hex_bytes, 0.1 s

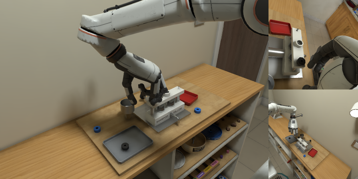R 16 411 607, 0 100 0, 99 0 10, 45, tips 21 33 177, 34 99 178, 9 100 178, -14 57 94, -30 55 84. Base. Camera 577, -2 52 85, 100 4 0

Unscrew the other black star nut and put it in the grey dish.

8888647D67FD80090CABA800800800800800800800800800800800800800800800800800800
